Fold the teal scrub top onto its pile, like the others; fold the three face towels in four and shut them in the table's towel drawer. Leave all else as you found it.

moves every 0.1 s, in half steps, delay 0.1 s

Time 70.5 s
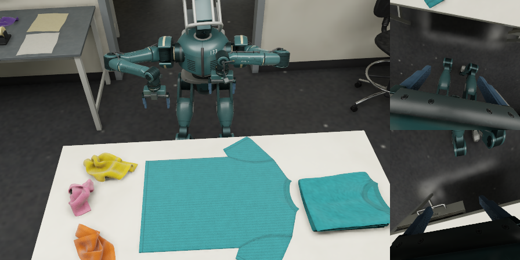C546 R438841630500600499600500495110e379798676 L524829640501600500400501505110e598784650

hold
R496500502 L510500501
R488498505 L524500500
R479496508 L540500499
R473494510500498500500 L554500500500498500500
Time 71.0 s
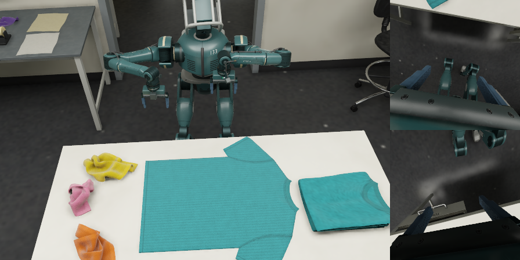C546 R436840631500600499600500495110e378798677 L528829640501600500400501505110e600785651

R465494513 L568500499
R459492517500498500500 L582500500500498500500
R455492517500498500500 L590498501500498500500
R454492519 L592498499500496500500
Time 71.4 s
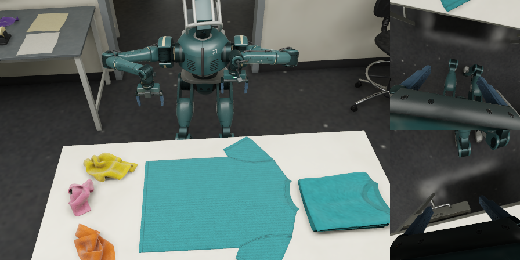C546 R428839634500600499600500497110e374800683 L543829640500600500400500504110e611790658

R452492518502498500500 L590500499
R453490516502496500500 L590500499500498498500e551526566
R453490516 L590498499500498498500e545522568
R454492519500498500500 L592498499
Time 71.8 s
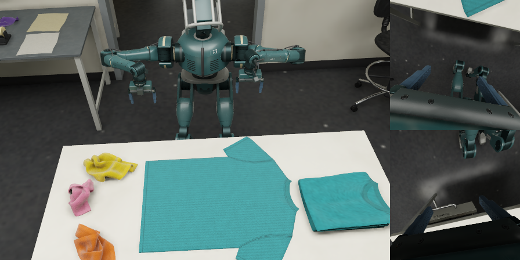C546 R418837637500600500600500499110e371802691 L562829640500600500400500502110e624796672

R454492519500498500500 L592500499500496500500
R455492517 L590500499
R455492517500498500500 L590500501
R452492518500498500500 L590498501500498498500
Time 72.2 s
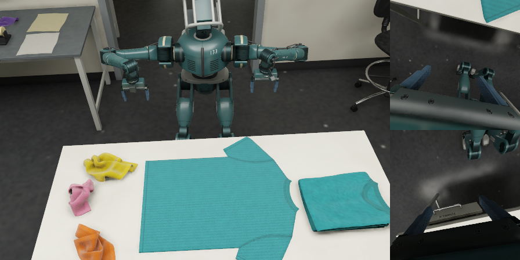C546 R409835641500600500600500500110e368805699 L581829640500600500400500500110e631802686

R459492517 L580500500
R467494511500498500500 L564500499
R473496508e501504510 L552500500500498500500e506502531
R479498508e499502514 L542498499
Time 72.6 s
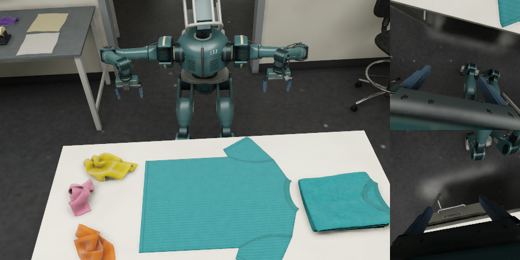C546 R401834644501600500600499502110e367807705 L596829640500600501400500499110e634807695

R483498507 L534498499498498498500
R488498505 L522502500e499506508
Le500502504
L500500500500500500500e498498502
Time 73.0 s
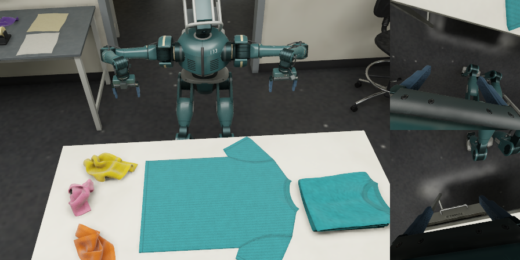C546 R397834645501600500600499502110e367808708 L603829640500600500400500498110e635807699

Le498496502
hold
hold
E500501
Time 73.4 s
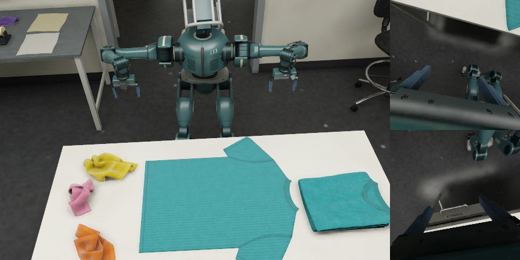C546 R397833645501600500600499502110e367808708 L602829640500600500400500498110e635807699

E496515
E488542
E480572
E475591
E476588
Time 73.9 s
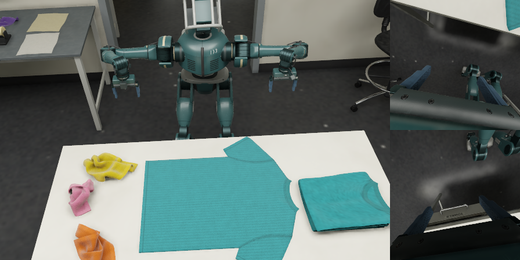C546 R397833645501600500600499502110e367808708 L602828640500600500400500498110e635807699

E483563
hold
hold
hold
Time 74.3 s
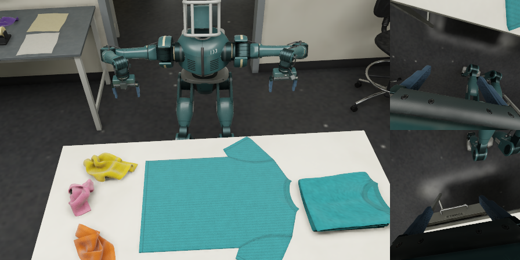C546 R397833645501600500600499502110e367808708 L602828640500600500400500498110e635807699

hold
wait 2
E500499
E501486
E504458
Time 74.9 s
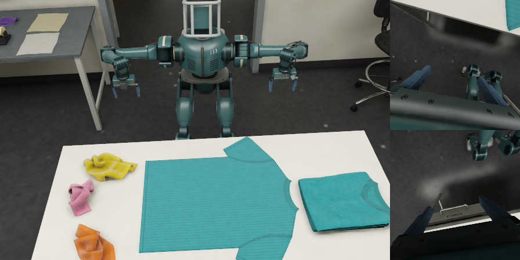C546 R397833645501600500600499502110e367808708 L602829640500600500400500498110e635807699

E507426
E509403
E510399
E508416
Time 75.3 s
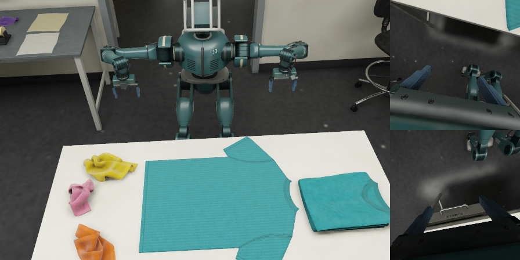C546 R397833645501600500600499502110e367808708 L602828640500600500400500498110e635807699

E505448
hold
hold
hold
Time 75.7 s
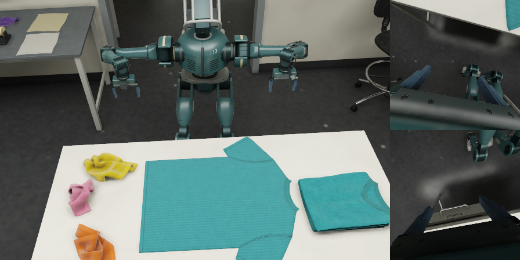C546 R397833645501600500600499502110e367808708 L602828640500600500400500498110e635807699

hold
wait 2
B502499501
B512497504
B527494510
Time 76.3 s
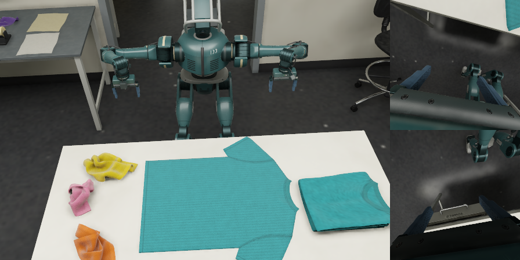C546 R397833645501600499600499502110e366808708 L602828640500600500400500498110e635807699

B542490515
B549488518
B547489517
B538491514
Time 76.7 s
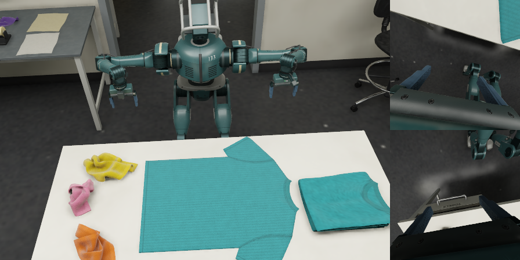C546 R396834623501600500600499506110e363808688 L601828627500600500400500493110e631807689

B522495508
hold
hold
R502498502
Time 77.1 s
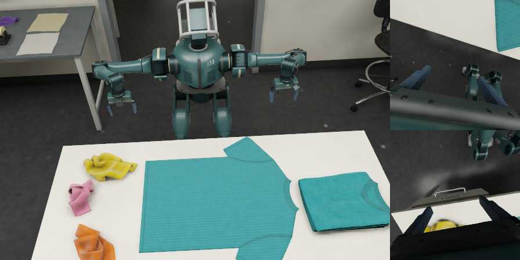C546 R396834613501600500600499508110e361808673 L601829621500600500400500491110e629807682

hold
hold
hold
R502502494500504500500 L496502496500504500500
R505504486500510500497 L491506491500510500497
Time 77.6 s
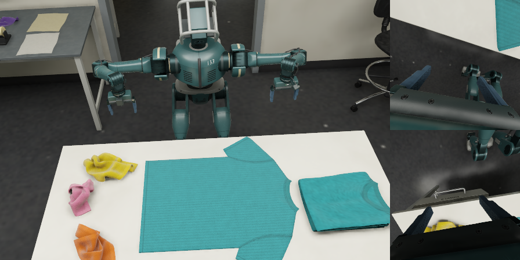C546 R396833613501600500600499508110e361808674 L601828622500600500400500491110e629807682

R509508481500514500500 L487508489500514500500
R509508479500516500495 L485510489500516500500
R512510475500518500500 L481512485500518500500
R514510471500520500497 L479512483500522500495
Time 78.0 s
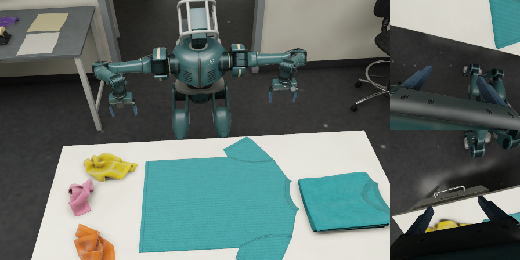C546 R398835610501600500600499499105e362807670 L599830620500600500400500500107e629806681

R514512467500524500500 L475514480500524500500
R517514463500528500497 L473516478500526500497
R519516459500530500500 L470518476500530500500
R519516455500530500497 L470518474500532500497
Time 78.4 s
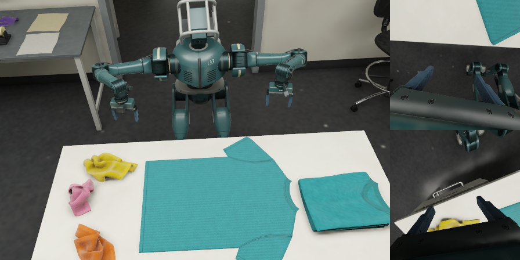C546 R401837603501600500598499482099e363806664 L593833616500600500402500517099e628804677

R519514455500532502500 L468518474500532500500
R519516455500532502497 L468518474500532500497
R519516455500532500500 L468520474500532500500
R519516457500532500497 L470520474498532502497
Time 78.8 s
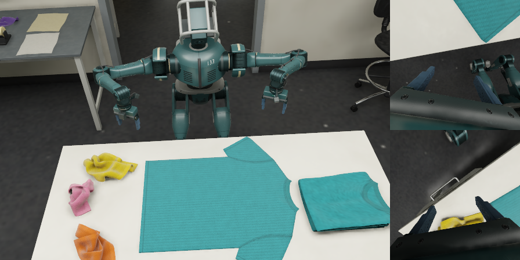C546 R405840593500600500592500460093e367805655 L587837610501600500408500540093e627801670

R519516457498532500500 L470518474498532502500
R521514455498532500496e520492465 L468518476500532500496e488482471
R519514455500532500500 L468518476500532500500
R519514455500532500497 L468518474500532500497
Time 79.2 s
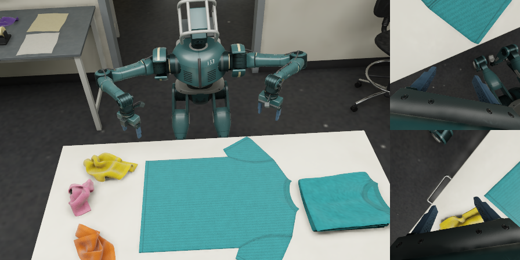C546 R409844584500600500580500440086e371804647 L580841605500600500420500560086e624798664

R519516457500532502500 L468518474500532500500
R519516455500532502497 L468518474500532500497
R519516455500532500500 L470518474498532500500
R521516455498532500497 L470520474498532500497
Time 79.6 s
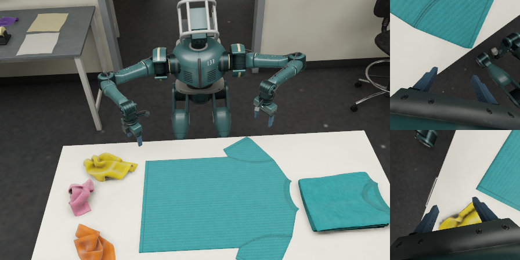C546 R413847575500600500563500422080e376804639 L574845599500600501437500577080e621796656

R521516457498530500500 L468518474500532500500
R521516457500530500497 L468518474500532500497
R519516455500532500500 L468518474500532500500
R519516455498532502497 L468518476500532502497
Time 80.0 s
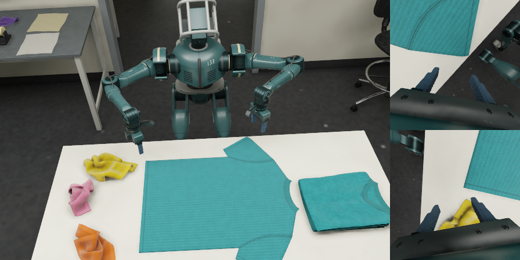C546 R418850566500600500544500410074e383804632 L567849594500600500457500590074e617796649

R517514457498530502500 L470518476500530502500e478494470
R517514461500528500500 L473518478498528500500
R516512465500526500500 L475516480498526500500
R514512469500522500496 L477514482500522500496
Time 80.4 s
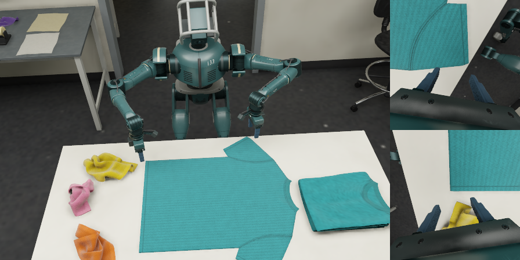C546 R422853556500600500523500403071e391805625 L561852589500600500478500597071e612795643

R512508473498520500500 L479510483500518500500
R510508477498518500500 L481508485500518500500
R509506481500514500500 L487508489500514500500
R507506484500510500500 L491508491500510500500
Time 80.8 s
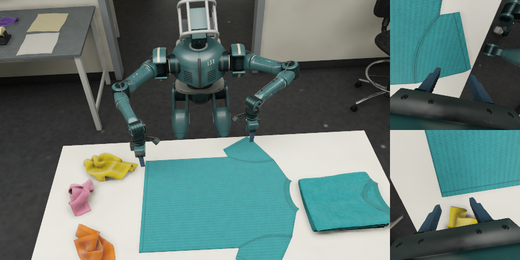C546 R424855551500600500507500400067e397806621 L556855585500600500492500600067e609796638

R505504492500506500500 L494504496498506500500
hold
R500500500
hold
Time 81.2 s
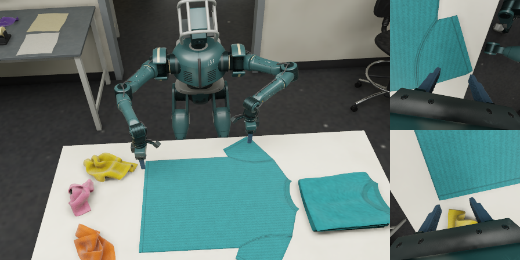C546 R425856549500600500502500400067e399806619 L555856584500600500498500600067e608796637

R502502500500500500497 L500502500502500500497
R506516504 L498516502
R510532507500500500497 L498534504500500500497
R511546511 L498548506
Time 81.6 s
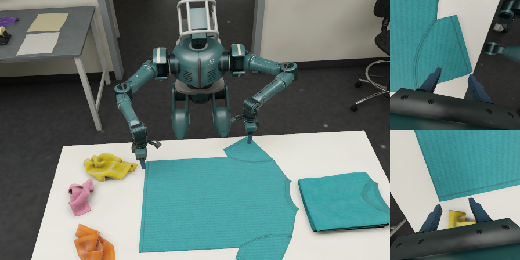C546 R426858549500600500502500400062e399807619 L555858584500600501498500600062e608796636

R513550511 L497550508
R513548511 L495548508
R511540509 L496540506e498510496
R508524507 L498524504e498502498
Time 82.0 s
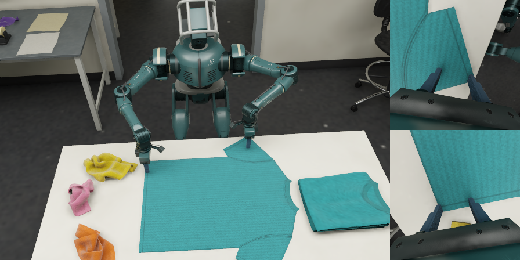C546 R429868551500600500502500400062e398811620 L554868586500600500498500600062e608801636

R502508504500500500497 L500508502500500500497
hold
R500508502 L500500498
hold
hold
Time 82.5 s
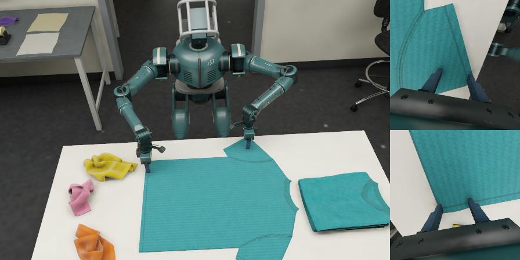C546 R430869552500600499502499400059e397812620 L554870586500600500497500600059e608801636

hold
L500502500
L500504500
L500508500
L500508500
L500510500
L500508500
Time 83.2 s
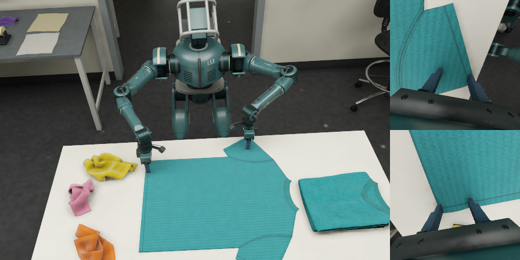C546 R430869552500600499502499400059e397812620 L554870586500600500498500600059e608801636

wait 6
R500506500502500500492 L500508500500500500493
hold
R500508502
R500508502502500500503
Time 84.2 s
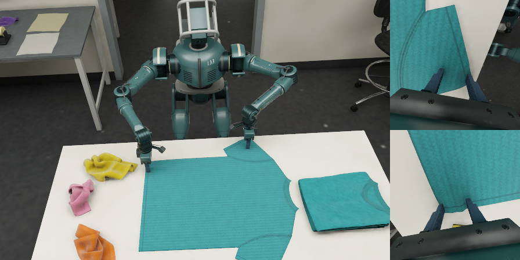C546 R430869551500600499502499400051e397812620 L554870586500600500498500600053e608801635

R500508502502500500495 L500506500500500500494
hold
L500508500
hold
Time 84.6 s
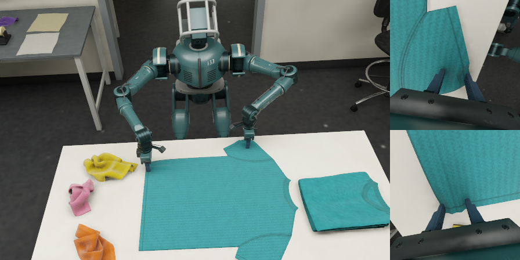C546 R430869552500600499502499400047e397812620 L554870586500600500498500600047e608801635

R500508500502500500493 L500508500500500500493
hold
hold
hold
R500506502502498500494 L500508500502500500494
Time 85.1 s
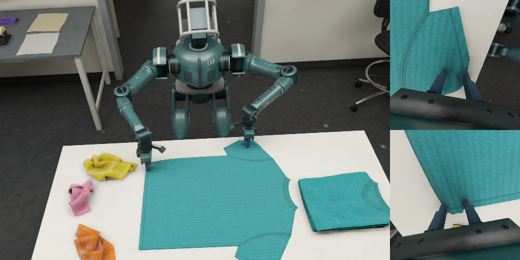C546 R430869552500600499502499400040e397812620 L554870586500600500498500600040e608801636

hold
R498508500502500500500
hold
R500508500502500500494 L502508500500500500494
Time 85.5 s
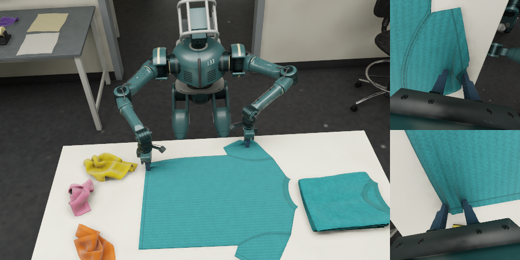C546 R430869552500600499503499400034e397812620 L554870586500600501498499600034e608801635

hold
hold
hold
R500506502502500500494 L500508500500500498494
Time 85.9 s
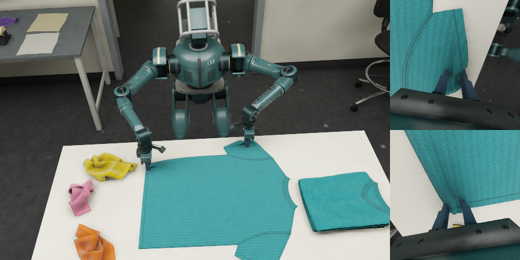C546 R430869551500600499502499400028e397812620 L554870586499600500498500600028e608801636

hold
R498508502
hold
R500508500502500500493 L502508500502500500493
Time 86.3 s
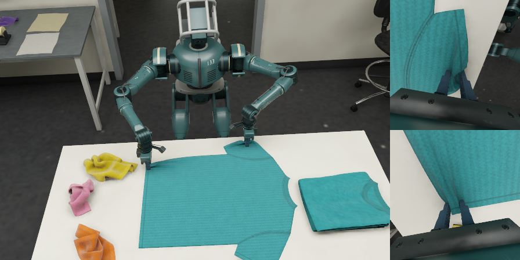C546 R430869552500600499502499400022e397812620 L554870586500600500498500600023e608801635

hold
hold
hold
R500508502502500500494 L500508500500500500494
hold
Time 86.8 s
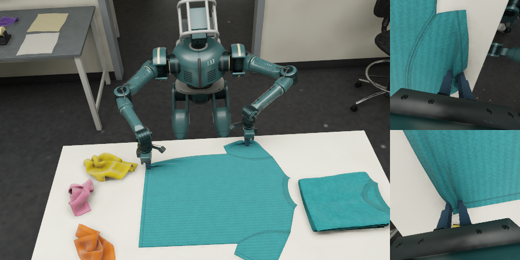C546 R430869551500600499502499400016e397812620 L554870586500600501498499600016e608801635

hold
hold
R500508500502500500497 L502510500500500500497
L502508500
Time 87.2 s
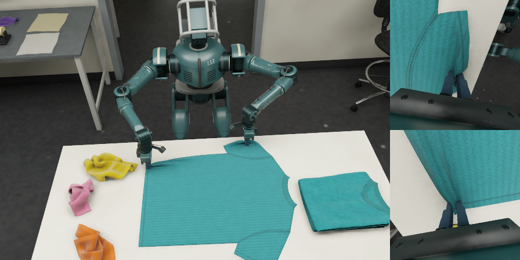C546 R430869552500600499502499400007e397812620 L554870586500600500498500600006e608801635

L502508500502500500503
hold
L500508500500498498495
hold
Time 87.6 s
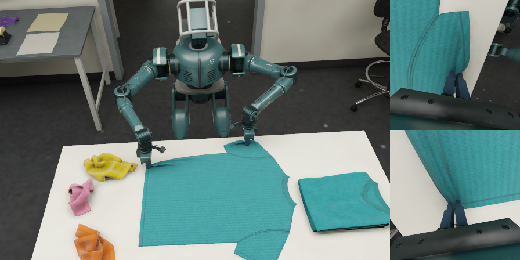C546 R430869552500600499502500400006e398812620 L554870586499600500498500600006e608801635

hold
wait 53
R498504504 L502502504
R498498506 L502496506
R499492508 L501486508
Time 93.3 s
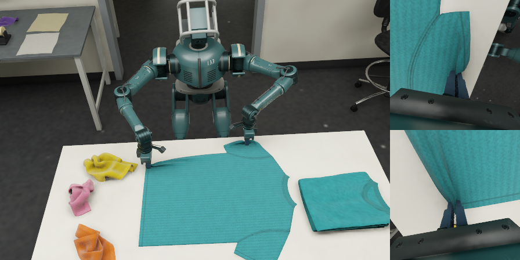C546 R430869552500600500502500400006e397812620 L554870586500600500497500600003e608801636

R499486510 L499478510
R499484518 L499476516
R498488526 L500480524
R500494536 L500482534
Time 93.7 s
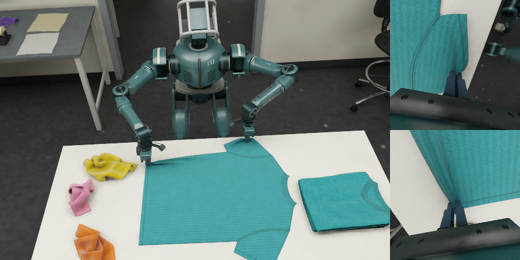C546 R429867554500600500502500400006e395811621 L554867588500600500497500600003e609800637

R499496542 L499486538
R499496546 L499488540502500500500
R499498546 L499488542
R499498546 L499488542
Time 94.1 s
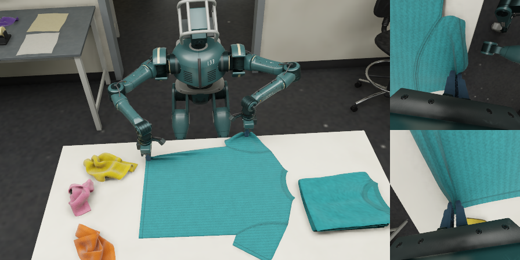C546 R429865563499600500502500400006e388810626 L554863596500600500497500600003e612799641

R499498546 L499486540e513488521
R499498546 L499486540
R499498546 L497488542
R499498546 L499490542
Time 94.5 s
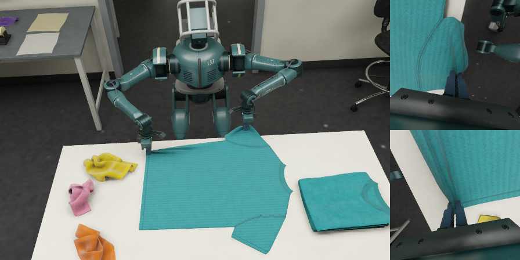C546 R429865572499600500502500400006e382810632 L554860604500600500497500600003e615798646

R499496546 L499488540
R499498546 L499486540
R499498546 L499486542
R499498546 L499488542
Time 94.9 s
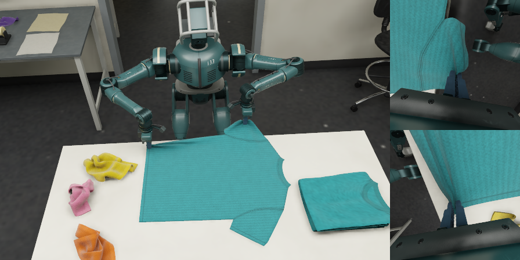C546 R429865582499600500502500400006e377810637 L553858613500600500497500600003e618798650

R501496546 L499488540
R501498542 L499488538
R499498538 L500490534
R498498534 L500492530
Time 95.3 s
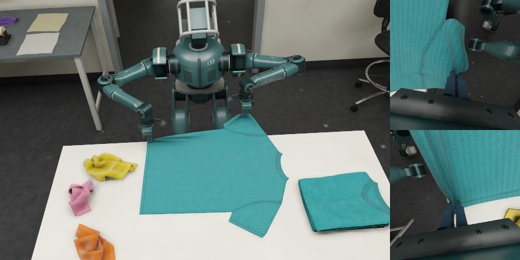C546 R428864591499600500502500400006e373811643 L553855622500600500497500600003e620798654

R500498530 L498492526
R500498524 L498494522
R501500518 L499496516
L501498508
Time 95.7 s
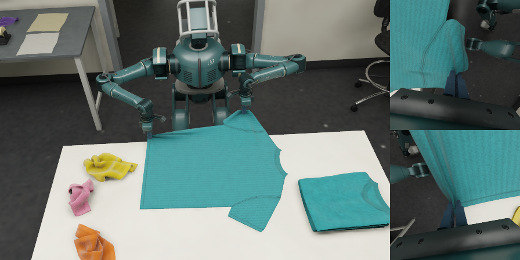C546 R428864598499600500502500400006e371811647 L553854627500600501497499600003e622798657

R500500502
L500500500
hold
hold
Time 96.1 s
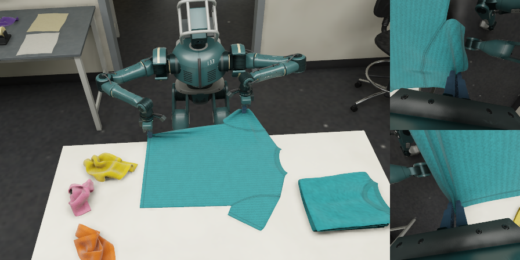C546 R428864599499600500502500400006e370811647 L553853628500600501497499600003e622798657

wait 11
R500498500 L500494496
R500494496502500498500 L501488490
R500490494 L499484484502500500500
R501490492504500500500 L499482480504500500500
